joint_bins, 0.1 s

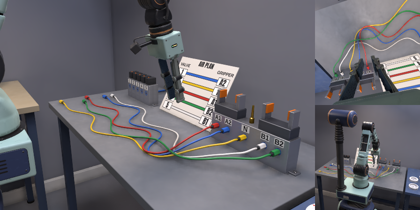R joints 5 16 5 115 -2 34 0, 522 -10 183, 26 0 -97, 0 100 0, 30. Torso joints 393. Base. Camera 17 -694 422, 52 80 -31, 84 -54 0

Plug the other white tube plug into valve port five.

124 125 129 131 126 128 135 55 128 128 128 128
